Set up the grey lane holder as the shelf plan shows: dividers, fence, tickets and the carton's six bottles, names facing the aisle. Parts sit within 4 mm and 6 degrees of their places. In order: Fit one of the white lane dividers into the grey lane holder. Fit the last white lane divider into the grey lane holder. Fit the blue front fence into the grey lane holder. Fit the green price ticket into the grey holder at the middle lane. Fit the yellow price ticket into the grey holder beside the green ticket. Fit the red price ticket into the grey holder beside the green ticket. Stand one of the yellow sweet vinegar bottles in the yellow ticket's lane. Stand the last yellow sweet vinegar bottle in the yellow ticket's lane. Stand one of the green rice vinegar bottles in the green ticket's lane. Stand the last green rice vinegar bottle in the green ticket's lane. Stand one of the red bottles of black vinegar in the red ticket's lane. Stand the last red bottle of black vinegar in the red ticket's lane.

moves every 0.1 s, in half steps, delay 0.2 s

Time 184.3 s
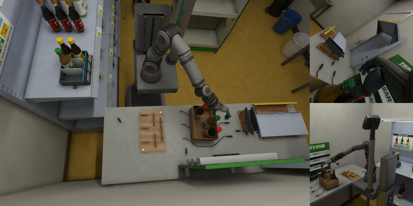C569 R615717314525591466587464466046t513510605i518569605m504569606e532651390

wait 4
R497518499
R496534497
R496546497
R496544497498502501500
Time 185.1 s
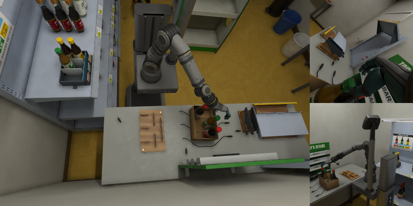C569 R615719314525591466587464466046t513510605i518569605m504569606e533651390

R496536497
R497528499
R497518499
hold
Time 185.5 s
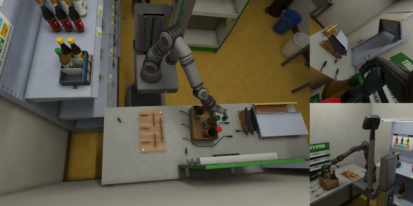C569 R614726314524591466587464465046t513510605i518569605m504569606e536652389

hold
hold
hold
Rt500512500i500488500m500488500
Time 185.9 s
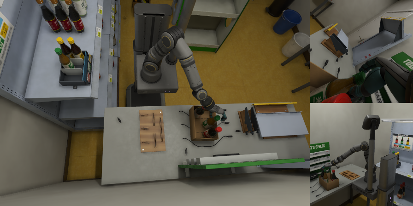C569 R614727314524591465587464465046t513510605i518569605m504569606e537653389

Rt500515500m499489500
Ri500488500m500489500
Rm500491499
Rt500508499i500493499m500488498
Rt500511497i500492498m500488497
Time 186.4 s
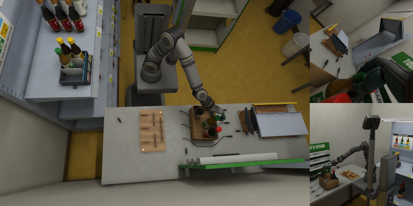C569 R614727314524591465587464465026t513520605i518558606m503559606e537653389

Rt500515496
Rt500516496
Rt500520495
Rt500522494
hold
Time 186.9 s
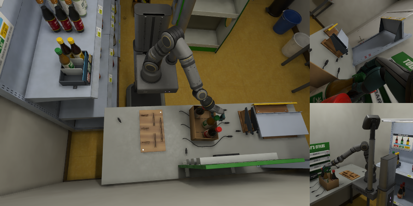C569 R614727314524591465587464465023t512520605i518556606m503557607e537653389

hold
R499496498
R499492498
R499480498
R498464501
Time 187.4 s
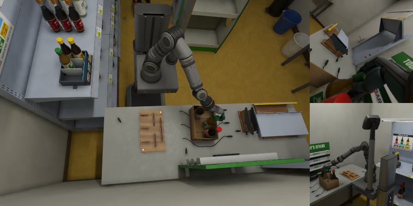C569 R614727314524591465587464465023t512521605i518556606m503558607e537653389

R498440501
R496420502500502500500
R496404500500504500500
R495394498
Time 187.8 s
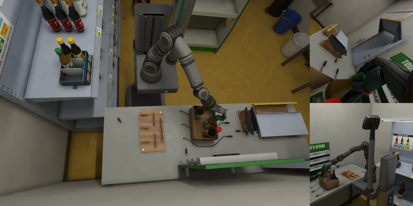C569 R614720314524591466587464465023t512521605i518556606m503558607e533651390

R491384495500506500500
R485376492500510500500
R471372485500516500500
R455374477500522500500
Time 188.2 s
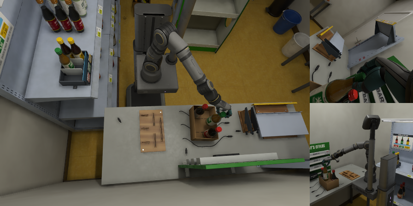C569 R614704314523591465586464464023t512521605i518556606m503558607e526650392

R437384471500528500500
R421400465498532501500
R403420461498538501500
R390438458498542501500
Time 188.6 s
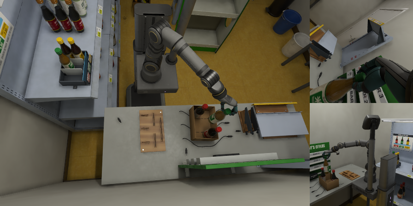C569 R605683310518591462580464452023t512521605i518556606m503558607e519650394

R380456459500544500500
R372470460501546502500
R364482464501546502500
R360488468501546502500
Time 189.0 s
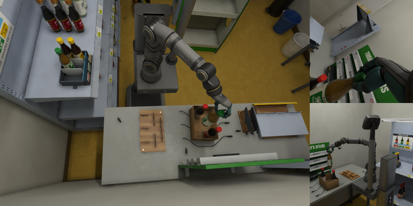C569 R589675304510591459568464436023t512521605i518556606m503558607e513650398

R358494474500544500500
R356496479500544500500
R357496485501544502500
R357496490501544502500
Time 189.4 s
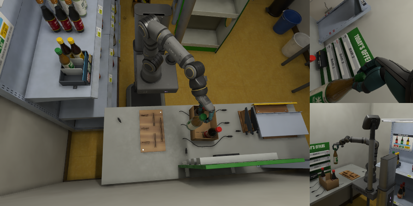C569 R563674298498591459547464419023t512521605i518556606m503558607e508651403

R358496496501542502500
R357498503501542502500e480512536
R356496510499542503500e481512538
R356498515501542502500
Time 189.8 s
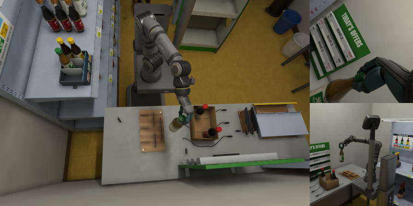C569 R542674297488591460529465411023t512521605i518556606m503558607e504652410

R358496520501542502500
R358498525501542502500
R362496532500542500500
R362498536500542500500
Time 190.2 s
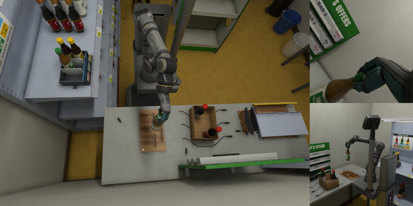C569 R518674300479591464507465407023t512521605i518556606m503558607e503654416

R365496542501542502500e501512533
R365496548501540502500
R368496553501540502500
R371496559501542502500
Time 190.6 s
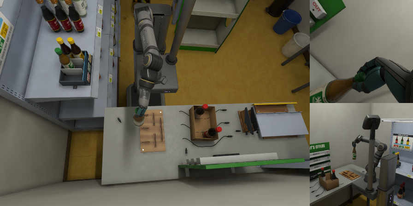C569 R492673307470591471483465408023t512521605i518556606m503558607e503656422

R373498564501542502500
R375496568503542501500
R378496573502542499500e513508522
R382496578500542500500e514506520
